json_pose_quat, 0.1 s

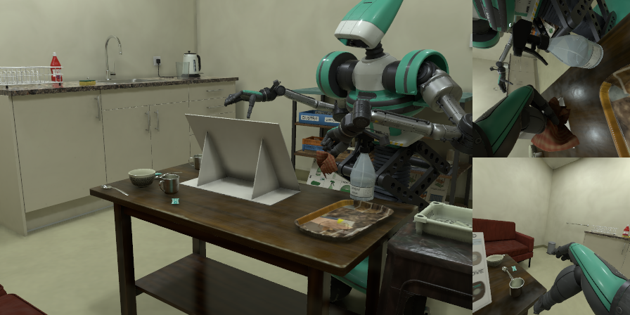R 397 -516 864, 71 13 -69, 61 -61 51, 96, tips 15 -12 123, 21 106 124, 4 106 125, -12 107 122, -28 104 102. L 476 155 760, 42 -38 -83, 71 70 4, 0, tips 2 -55 115, 20 -32 115, 6 -46 63, -10 -43 56, -22 -41 51. Base. Camera 1430 1181 1092, -50 -84 -22, -86 52 0
{"right": {"position": [0.397, -0.516, 0.864], "rotation": [0.116, 0.814, 0.428, 0.375], "gripper": 0.096, "thumb": [0.015, -0.012, 0.123], "index": [0.021, 0.106, 0.124], "middle": [0.004, 0.106, 0.125], "ring": [-0.012, 0.107, 0.122], "little": [-0.028, 0.104, 0.102]}, "left": {"position": [0.476, 0.155, 0.760], "rotation": [0.279, 0.373, 0.880, -0.097], "gripper": 0.000, "thumb": [0.002, -0.055, 0.115], "index": [0.020, -0.032, 0.115], "middle": [0.006, -0.046, 0.063], "ring": [-0.010, -0.043, 0.056], "little": [-0.022, -0.041, 0.051]}, "base": [0.000, 0.000, 0.000]}

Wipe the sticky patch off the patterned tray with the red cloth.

{"right": {"ring": [-0.013, 0.107, 0.122]}, "left": {"position": [0.484, 0.199, 0.779], "rotation": [0.305, 0.255, 0.915, -0.064], "thumb": [0.018, -0.071, 0.108], "index": [0.022, -0.023, 0.108], "middle": [0.006, -0.044, 0.064], "ring": [-0.011, -0.043, 0.056], "little": [-0.021, -0.041, 0.051]}}
